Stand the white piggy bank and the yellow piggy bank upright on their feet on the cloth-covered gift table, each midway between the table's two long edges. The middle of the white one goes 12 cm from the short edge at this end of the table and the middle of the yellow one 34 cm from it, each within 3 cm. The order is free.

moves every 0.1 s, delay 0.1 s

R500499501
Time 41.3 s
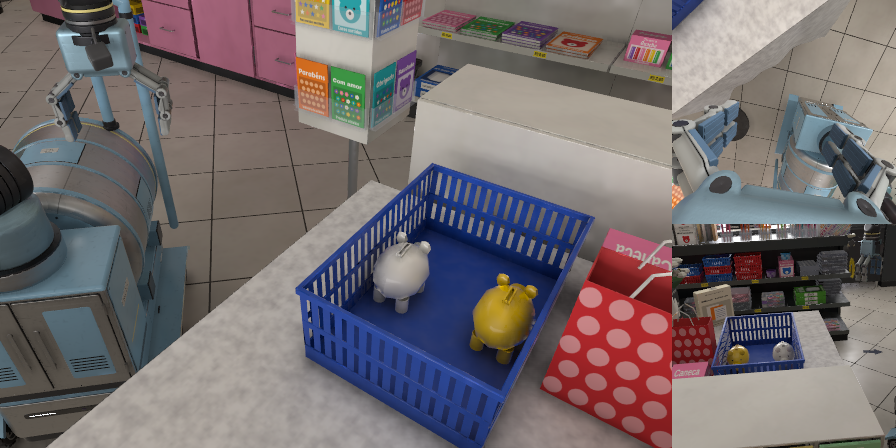C537 R420589425500600501402500481120

R508501499500498500500
R521504495499495500500
R534507491498491500500
R544509488498489500500
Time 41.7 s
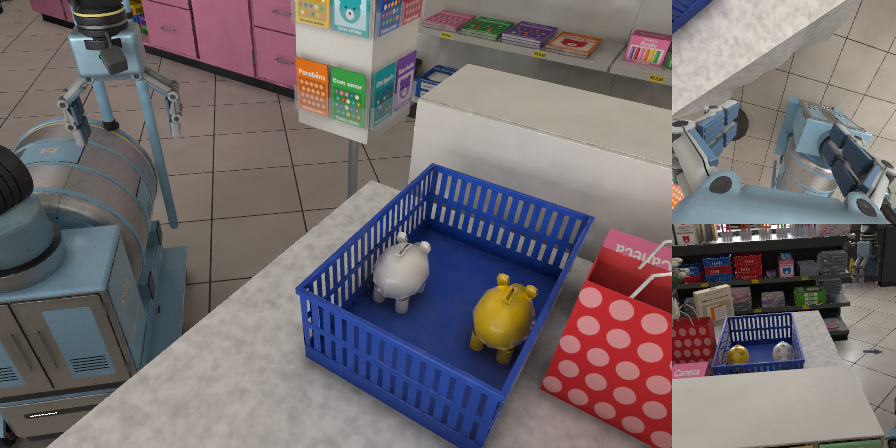C537 R424589424500600500402500478120

R550510485498488499500
R551510485498487499500
R551510485498487499500
R551510485498487498500
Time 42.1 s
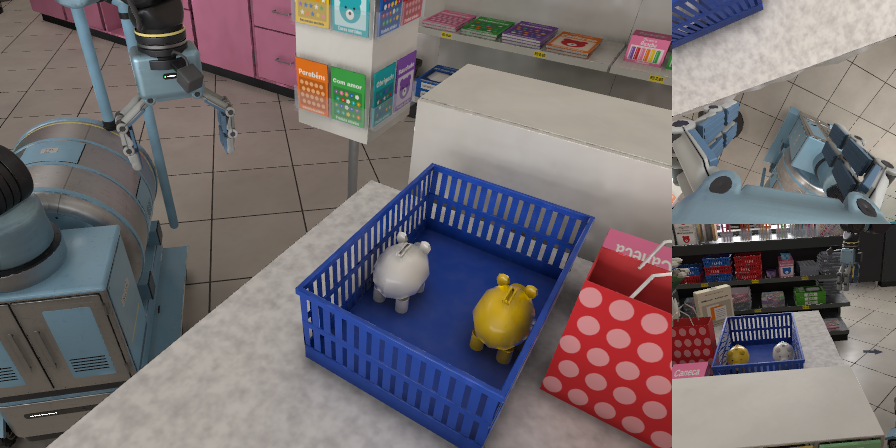C537 R447595417500600497409499458120

R551510485498487498500
R551510486498487498500
R551510485498487498500
R551510485498487498500
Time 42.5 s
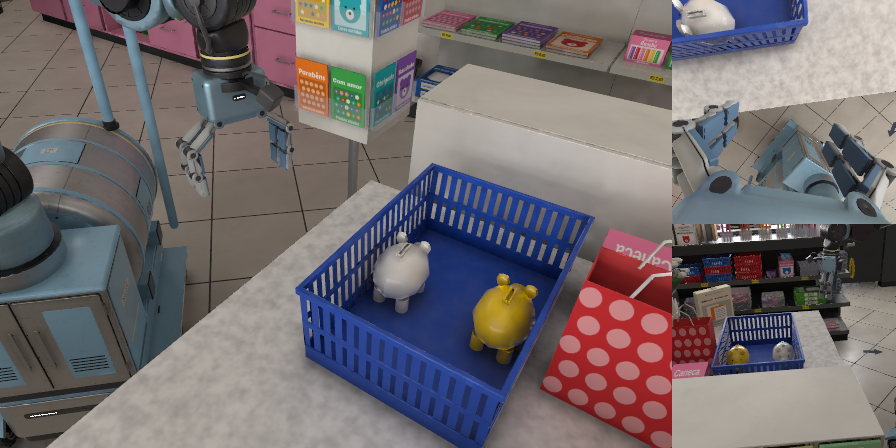C537 R467599411502600496418500443120

R551510485498487498500
R551510485498487498500
R550510485498487498500
R551510485498487497500
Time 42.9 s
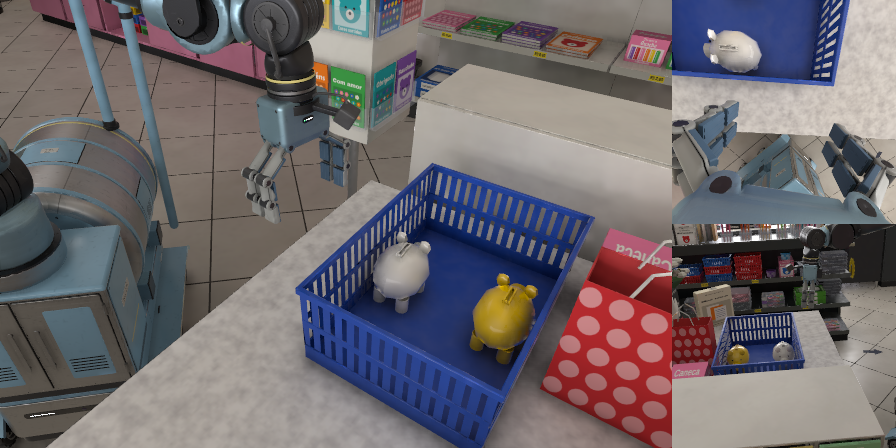C537 R490604404505600494431499428120

R551510485499488497500
R551510485499488498500
R551510485498487498500
R551510485498487497500
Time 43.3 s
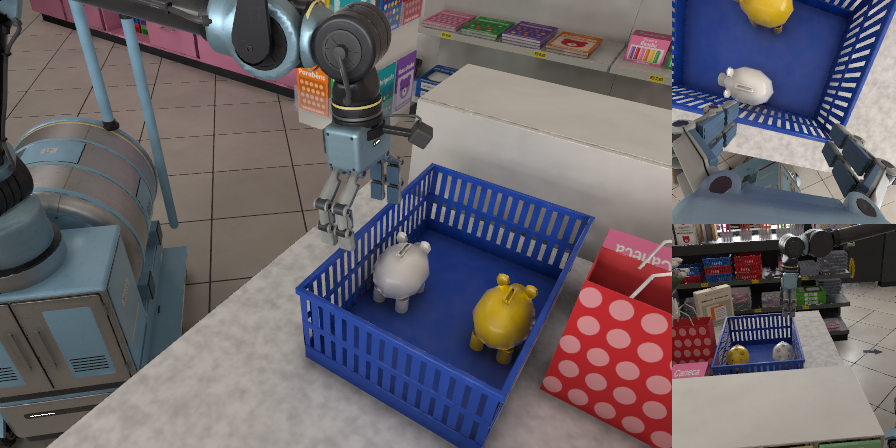C537 R515610396509599494448500414120

R551510485499487497500
R551509484499487497500
R551509485499487497500
R550510485499488497500
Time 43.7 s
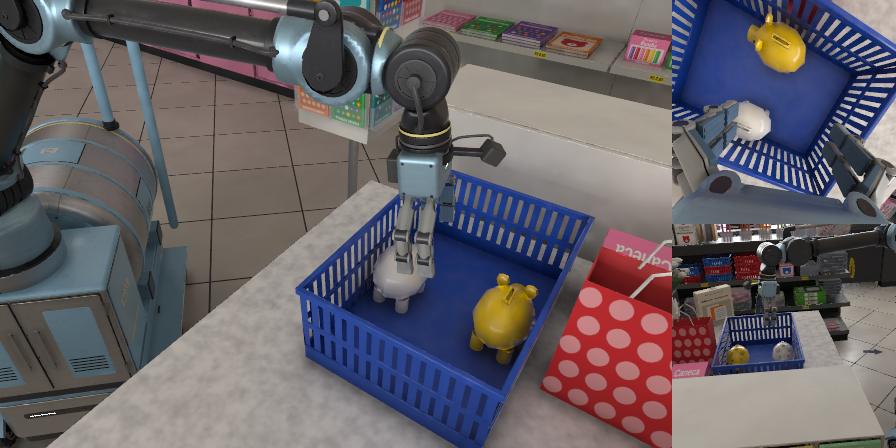C537 R537614390513599495467500406120

R543509487499490497500
R534506490500491497500
R521502494500494498500
hold
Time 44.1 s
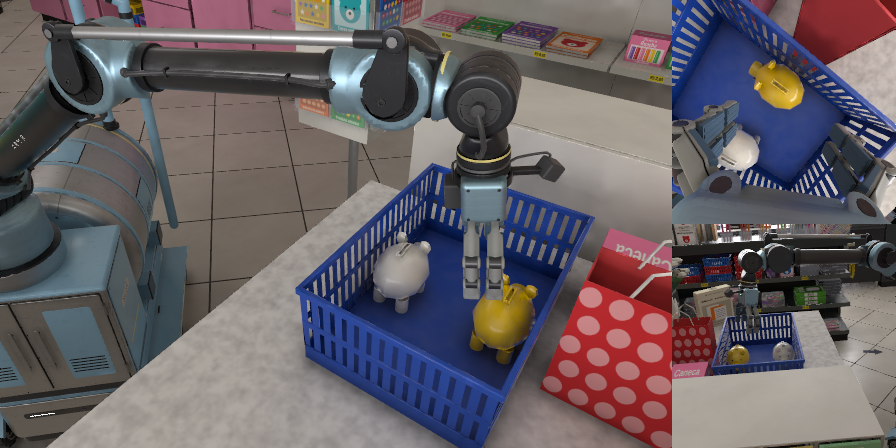C537 R554618385516599497481501402120

hold
R499498501
R500499501
R501501502
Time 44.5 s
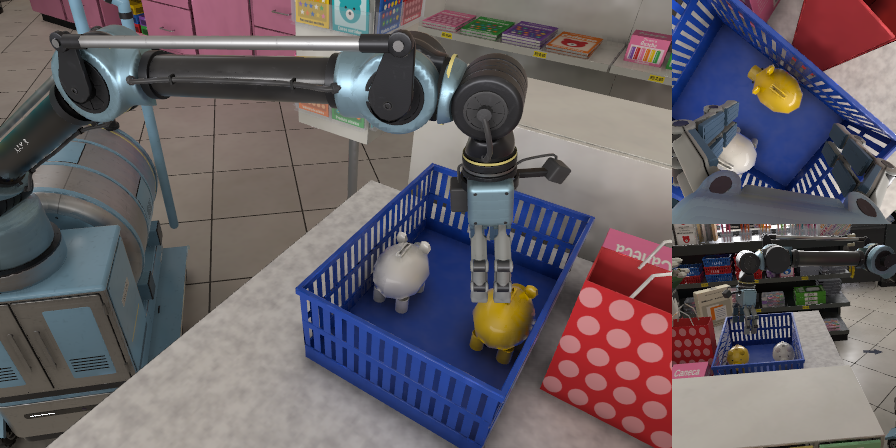C537 R555618384517599497482500402120

R503510504
R506520507500499500500
R508528508
R509533508500499500500
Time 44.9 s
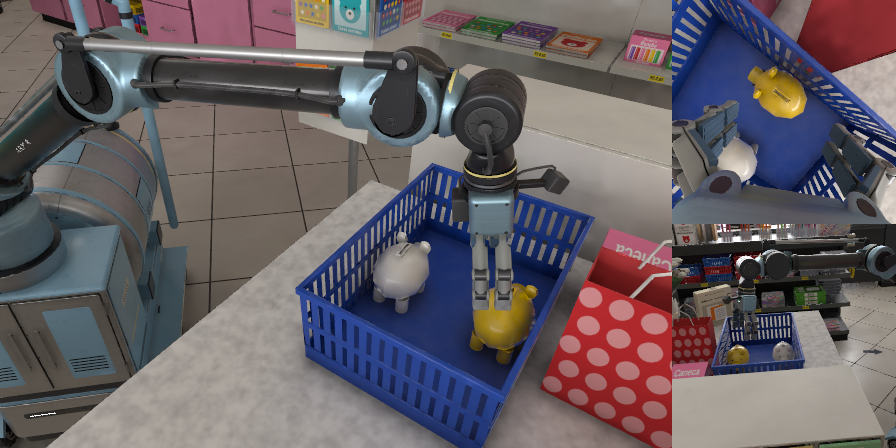C537 R557623386517598497483500402120

R508536506500499500500
R507535503500499500500
R506531501
R504525501
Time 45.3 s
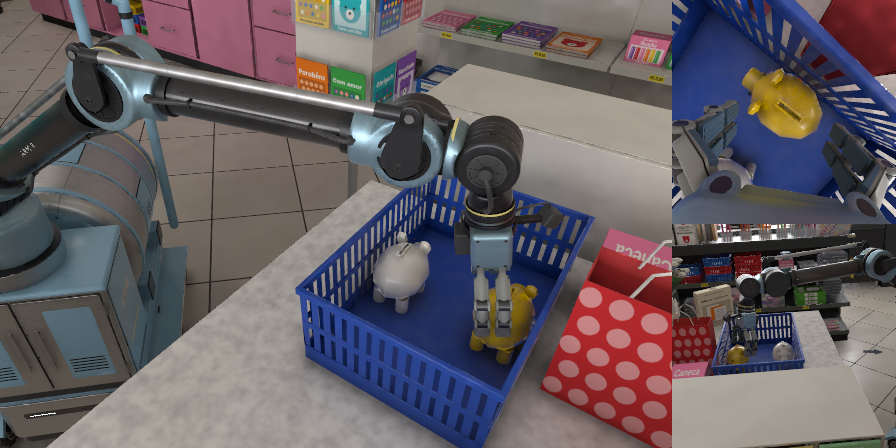C537 R561641387517598498484500401120

R503518501
R502512500
R501507500
R501503501
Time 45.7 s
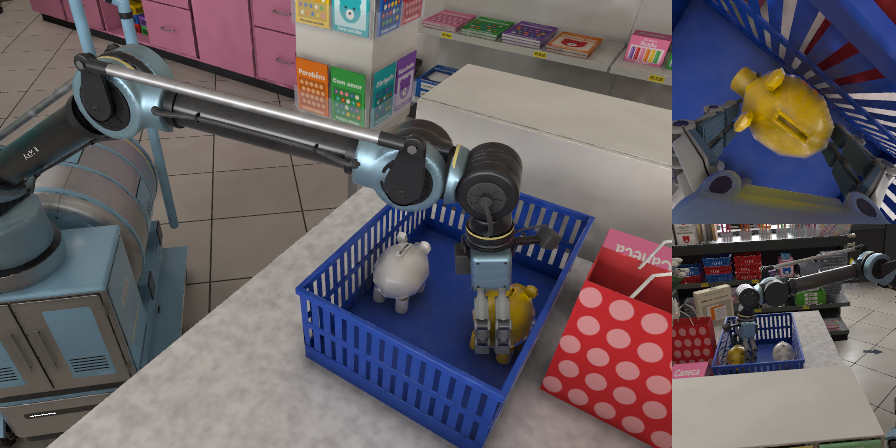C537 R562648387517598498484500401120

R500501501
R500500501
R500499501499500500460
R500499501499500500460
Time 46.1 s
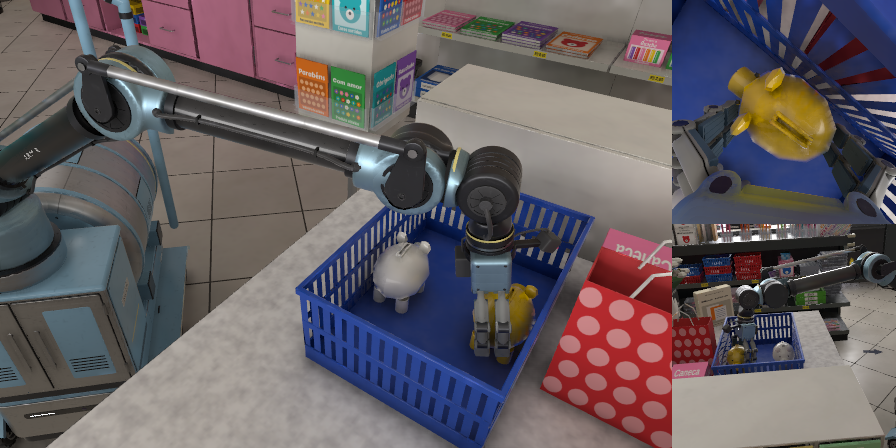C537 R562649387517598498484500401120

R500499501500500500460
R500500501501500500467
R499497502
R496490504
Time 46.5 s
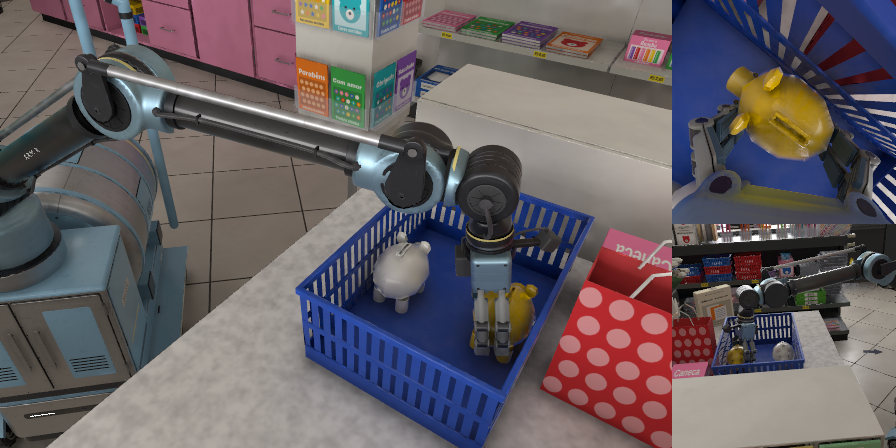C537 R562649387517598497484500401104

R493480506
R490472507
R490472507
R494482505
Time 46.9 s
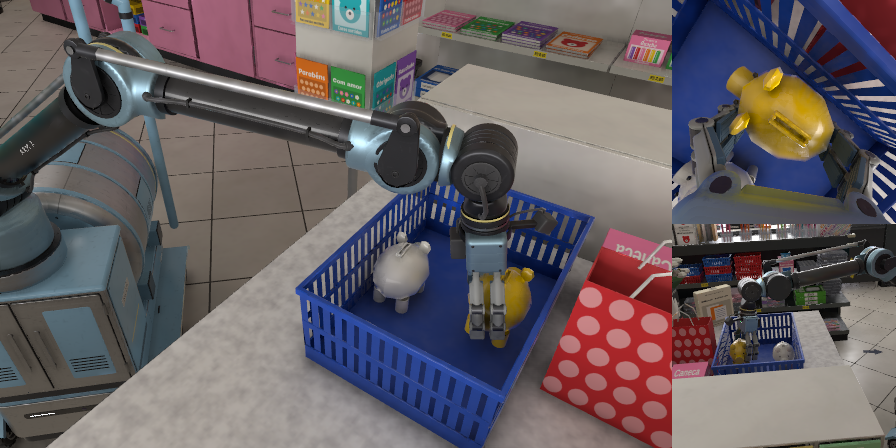C537 R559641389517598498484500401104

hold
R499498501
R499498501
hold
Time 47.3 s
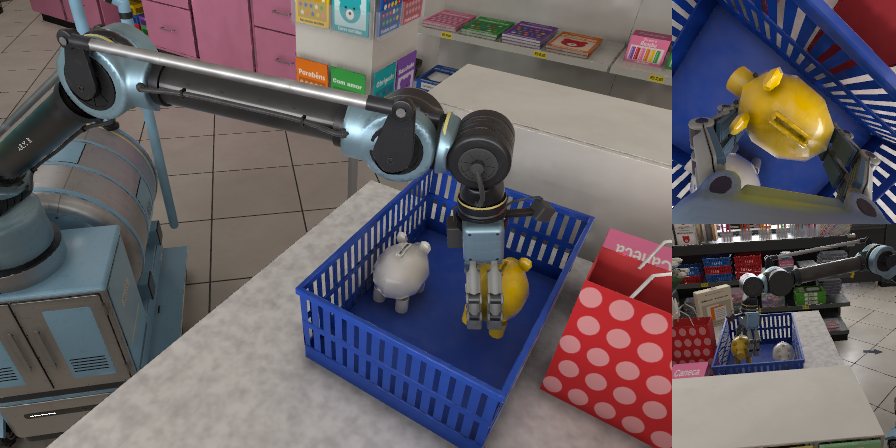C537 R558638390517598498484500401104

R497498499500504500500
R493498497500510500500
R489498496500514500500
R488499496499516500500
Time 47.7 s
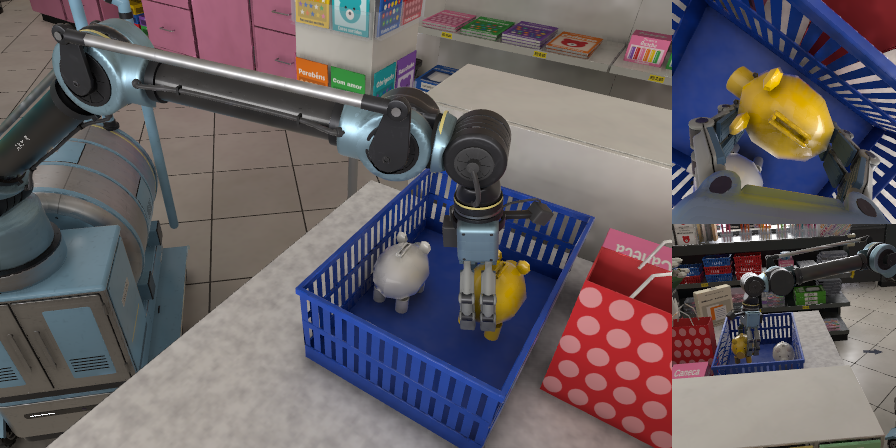C537 R556638389517599496474501403104

R487498495499517500500
R487498495500518500500
R487498494500518500500
R487498494500517500500
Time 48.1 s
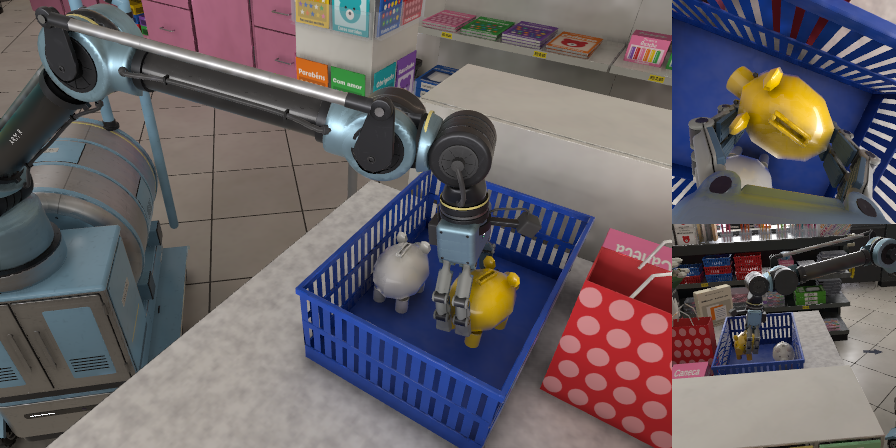C537 R551638386515598491450500414104

R487498495500517500500
R488498495500518500500
R488498495500518500500
R487498494500517500500
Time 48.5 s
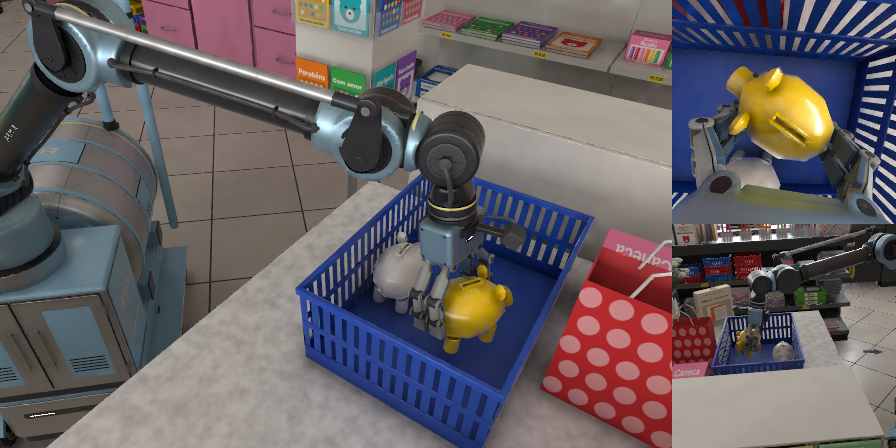C537 R545638383512598488428500430104

R487498495500517500500
R487498495500518500500
R487499494500518500500
R487499494500517500500
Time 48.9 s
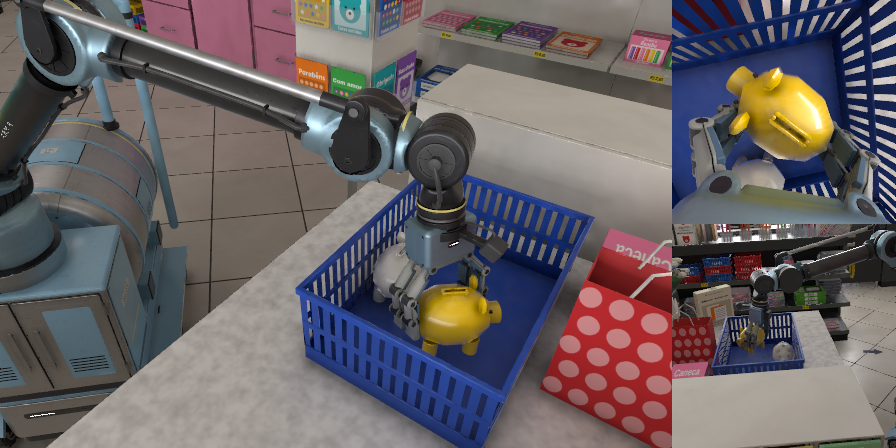C537 R540638381509599485412500452104

R487498495500517500500
R487498495499518500500
R488501495499518500500
R489503496500517500500
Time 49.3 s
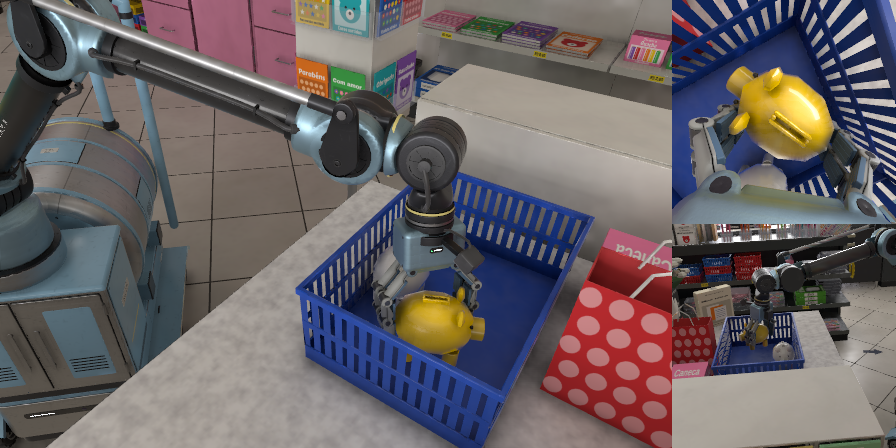C537 R534638378504598483403501478104

R490506496500517501500
R491508497500517501500
R494509498500517500500
R496510500500515500500
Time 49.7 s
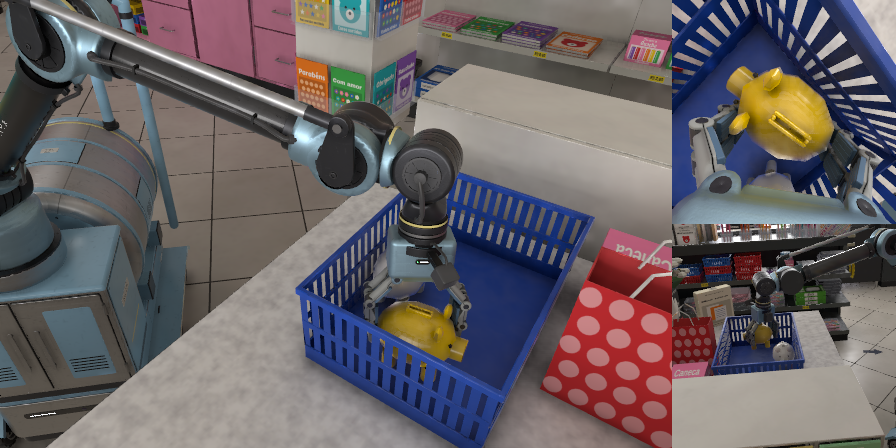C537 R530642376499598483400500504104

R498513500500509500500
R500513501
R500510501
R500506501
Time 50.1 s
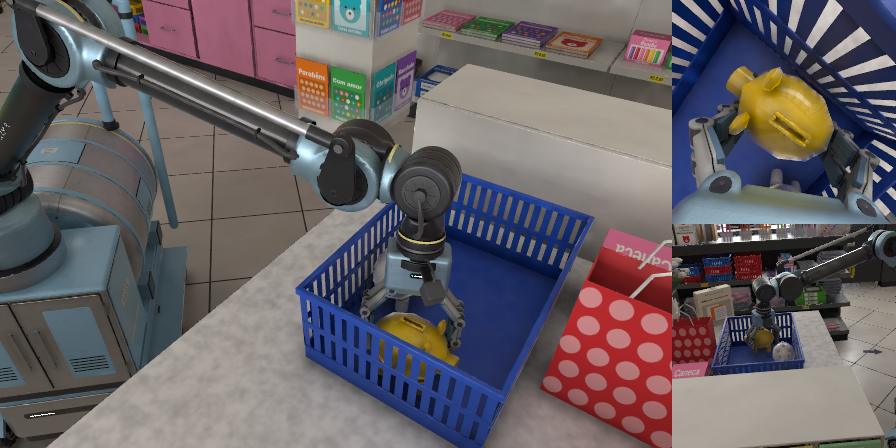C537 R530648375498599483401500515104

hold
R500500501
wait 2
R500498501500500500500
hold
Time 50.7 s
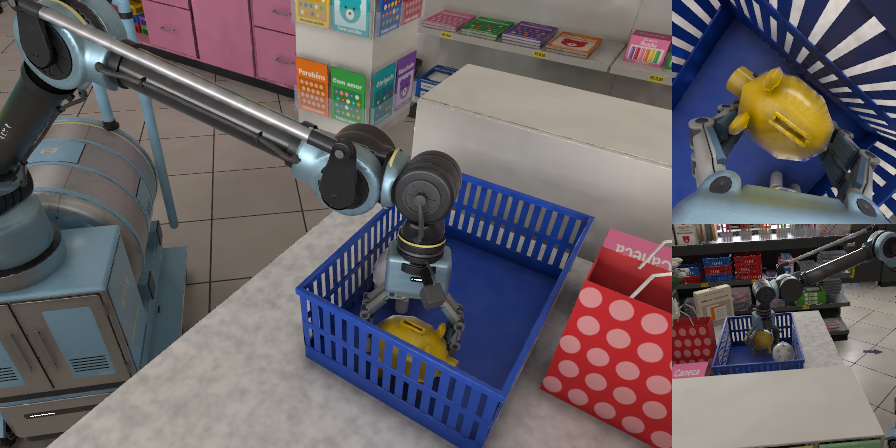C537 R529649375497598483401500515104

hold
hold
R499499501500500500516
hold
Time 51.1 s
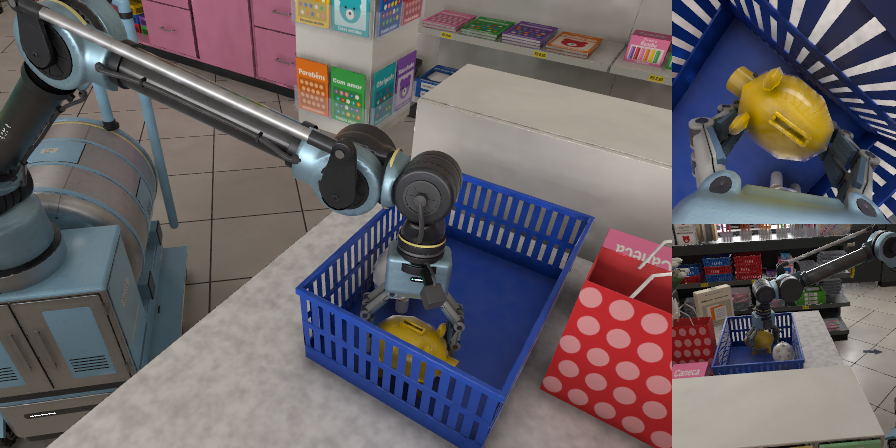C537 R529649375497598483401499515104

hold
hold
R500498501
R501490506
